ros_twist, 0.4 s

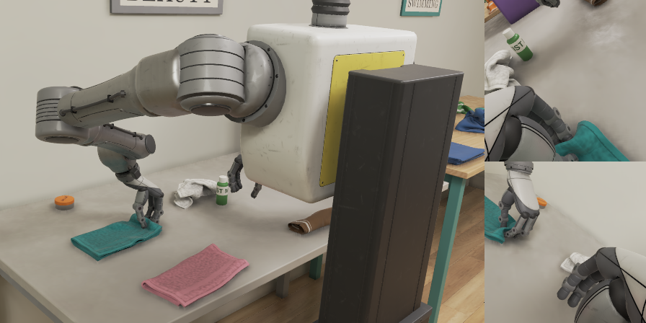R 469 -257 108, 2 11 -99, 97 24 5, 44, tips 14 21 134, 25 81 135, 6 81 135, -11 81 132. L 606 -20 18, -8 16 -98, -1 99 16, 6, tips 17 -43 132, 24 -64 134, 6 -65 134, -12 -63 132. Base. Camera -531 801 667, 66 -69 -31, -70 -71 7

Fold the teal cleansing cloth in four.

right_twist: {linear: {x: 0.000, y: 0.000, z: 0.000}, angular: {x: 0.00, y: 0.00, z: 0.00}}
right_gripper: {position: 0.044}
right_thumb: {thumb_x: 0.000, thumb_y: 0.000, thumb_z: 0.000}
right_index: {index_x: 0.000, index_y: 0.000, index_z: 0.000}
right_middle: {middle_x: 0.000, middle_y: 0.000, middle_z: 0.000}
right_ring: {ring_x: 0.000, ring_y: 0.000, ring_z: 0.000}
left_twist: {linear: {x: -0.001, y: 0.005, z: 0.000}, angular: {x: 0.00, y: 0.00, z: 0.00}}
left_gripper: {position: 0.000}
left_thumb: {thumb_x: 0.001, thumb_y: -0.002, thumb_z: 0.000}
left_index: {index_x: 0.000, index_y: 0.004, index_z: -0.001}
left_middle: {middle_x: 0.000, middle_y: 0.000, middle_z: 0.000}
left_ring: {ring_x: 0.000, ring_y: 0.000, ring_z: 0.000}
cmd_vel: {linear: {x: 0.000, y: 0.000}, angular: {z: 0.000}}
